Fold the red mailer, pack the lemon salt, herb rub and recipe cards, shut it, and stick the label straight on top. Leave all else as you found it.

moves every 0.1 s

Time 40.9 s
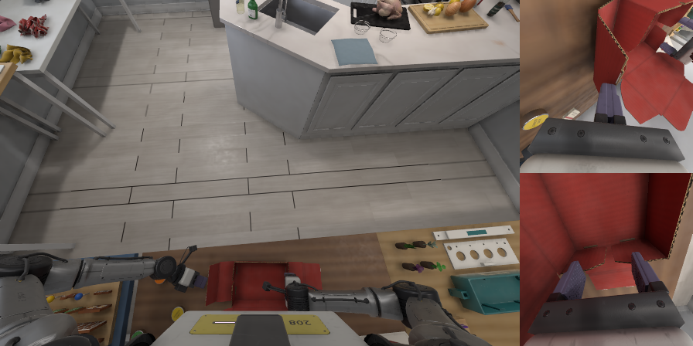C569 R530711206500600500503500600074e609644208 L445703210567564462568427499000e362611229 E500569

L523492499501500508500
L517496499501499506500e511504521
L516497498500499506500e506508502
L517498498501499507500
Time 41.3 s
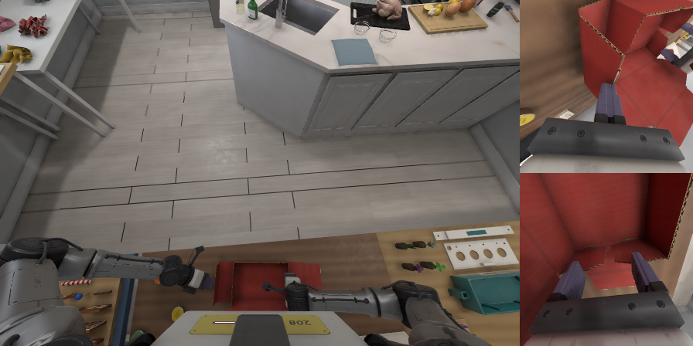C569 R530712206500600500503500600074e609644208 L453702210561570463575434498000e366612239 E500569

L520499499502499509500
L525500499503498513500
L529502500504497514500
L528503501505496513500
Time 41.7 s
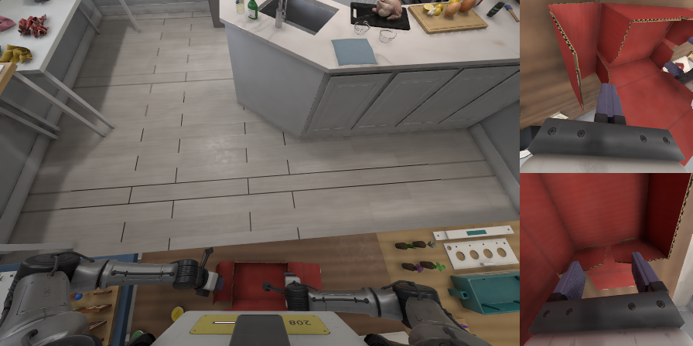C569 R530711206500600500503500600074e609644208 L463702209549581469586448498000e369622230 E500569

L519503501504497509500
hold
hold
L499500501
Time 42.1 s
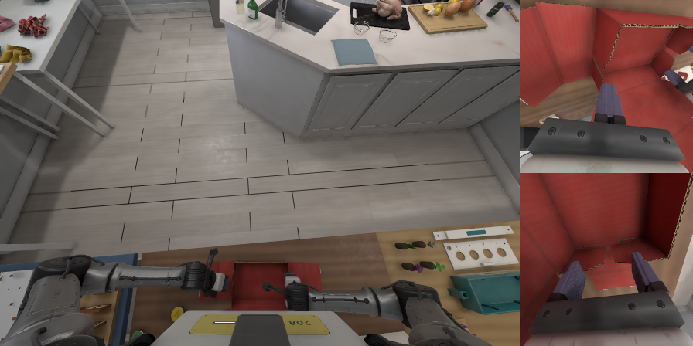C569 R530711206500600500503500600074e609644208 L467702210545585472588453499000e373627227 E500569

hold
Le499501491
Le498503480
Le498504474
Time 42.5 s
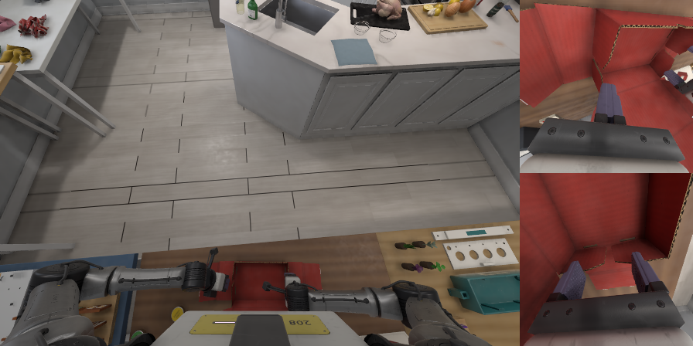C569 R530712206500600500503500600074e609644208 L467702210545585471588453499000e373628224 E500569

Le499505473
Le500504473
Le501504473
Le502504472
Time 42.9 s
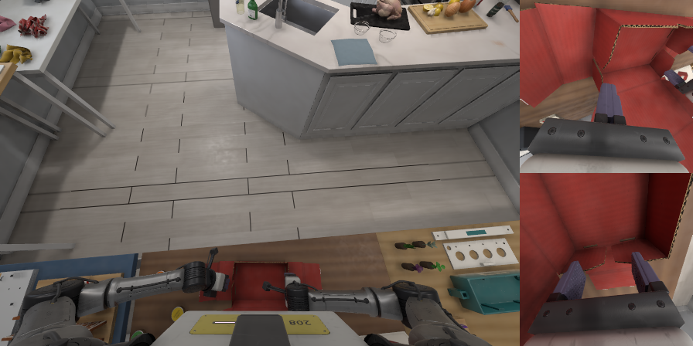C569 R530712206500600500503500600074e609644208 L467703210545585471588453498000e372629213 E500569

Le503505472
Le504505472
Le505504474
hold
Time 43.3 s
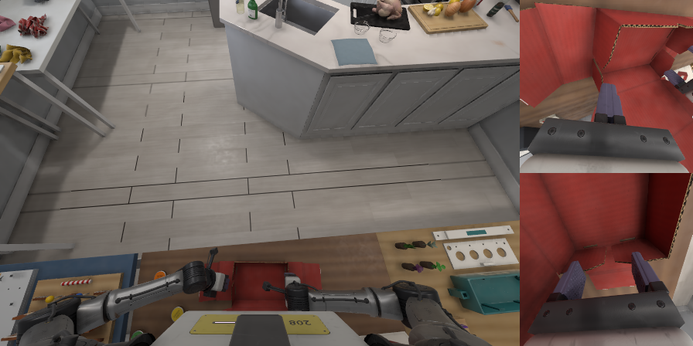C569 R530712206500600500503500600074e609644208 L467702210545585471588453498000e374631201 E500569

hold
hold
hold
L488500500500500497532
L476500500500500493500
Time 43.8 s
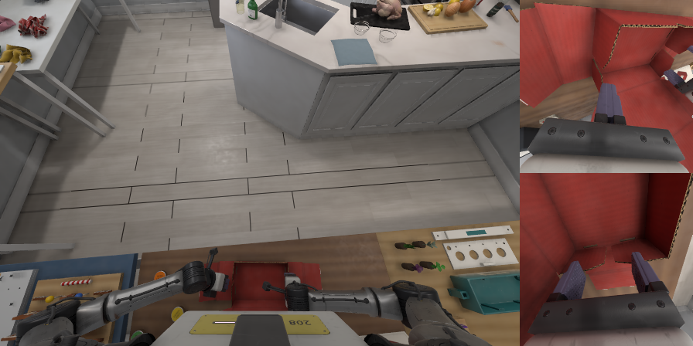C569 R530712206500600500503500600074e609644208 L466702210546584471587452498000e373630201 E500569

L463500500500500490500
L458500500500500488500
L455499500500500487500
L456500501500500487500e479467506
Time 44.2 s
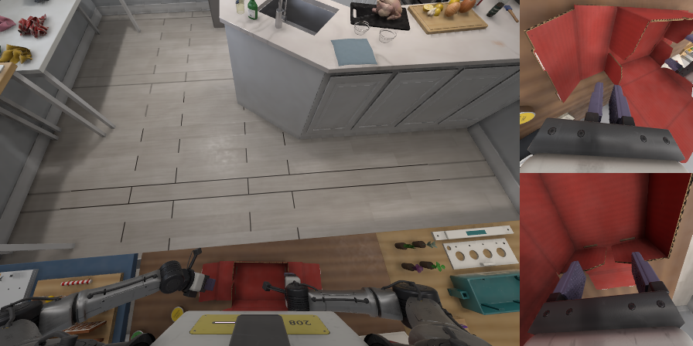C569 R530712206500600500503500600074e609644208 L449702210559576471579438498018e362616205 E500569

L458507501499500488500e488480496
L463516500499500488500
L474524501500500489500
L487529502501500491500
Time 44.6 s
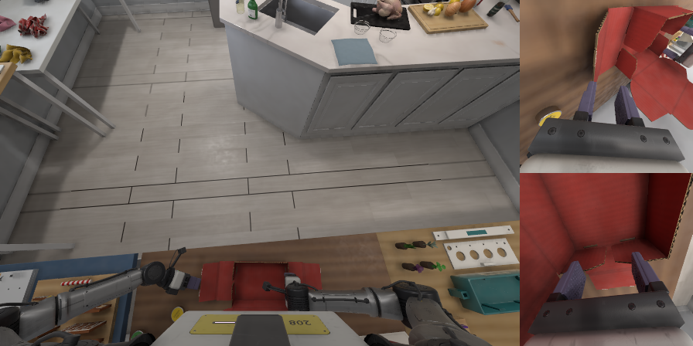C569 R530711206500600500503500600074e609644208 L434708210570565471568426499032e359611202 E500569

R501505501 L508531500
L524530499
L528524499
L520516501
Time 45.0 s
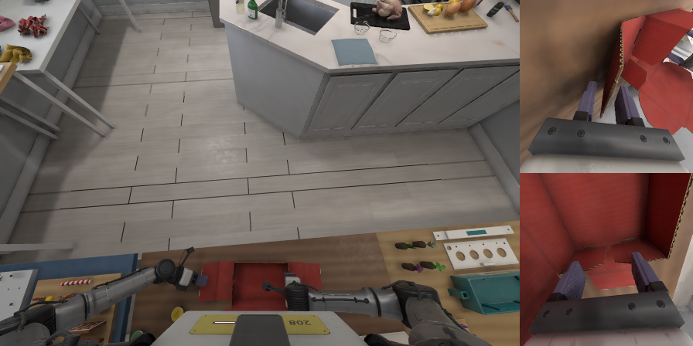C569 R530711206500600500503500600074e609644208 L440720210573562471564423499032e367623200 E500569

L509508501
hold
hold
L500499500500500500468
hold
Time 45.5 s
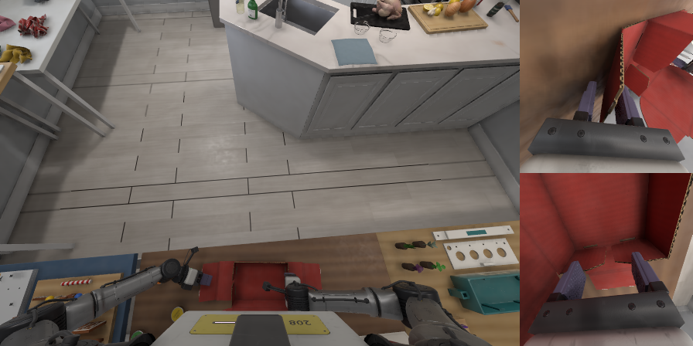C569 R530711206500600500503500600074e609644208 L443722210573562471564423499032e369626201 E500569

hold
hold
hold
hold
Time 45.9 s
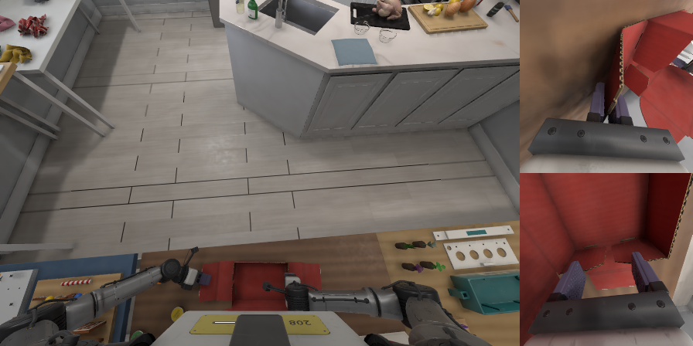C569 R530711206500600500503500600074e609644208 L443722210573562471564423499006e369626201 E500569

hold
hold
hold
hold
L500494500500500504500
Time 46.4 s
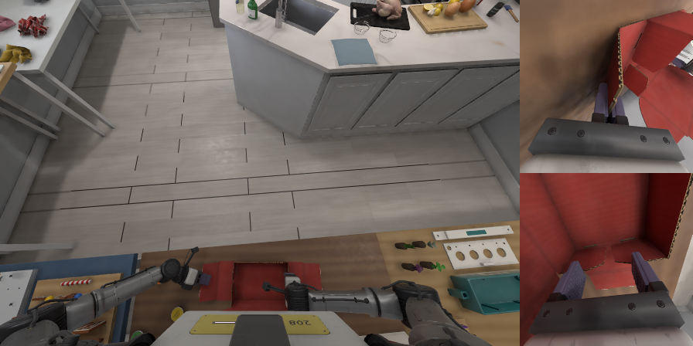C569 R530711206500600500503500600074e609644208 L443722210573562471564423499003e369626200 E500569

L502487500500500508500
L505480500500501512500
L509477500500501514500
L513475500500501515500
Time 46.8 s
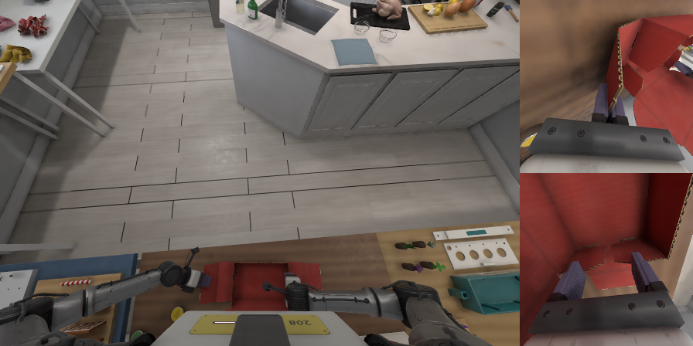C569 R530711206500600500503500600074e609644208 L446713210560574471577437499003e365620205 E500569

L518475499500501515500
L522477499500501515500
L526481499500501515500
L528485499500501515500
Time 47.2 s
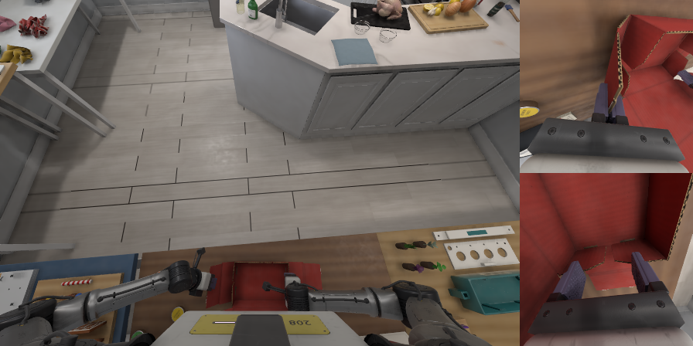C569 R530711206499600500503500600074e609644208 L454704210541587472590456498003e366622203 E500569

L529487499500500515500
L527490499500500514500
L525494499500500512500
L520497499500501509500
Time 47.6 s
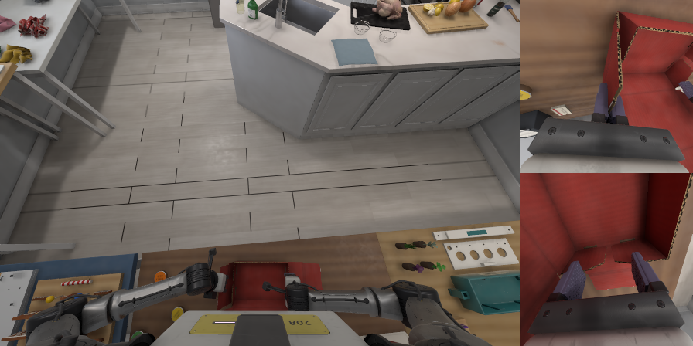C569 R530711206499600500503500600074e609644208 L464700210524593472597475499003e376633201 E500569

L515499499500501507500
L509500499
L503501499
L493503500500500498500
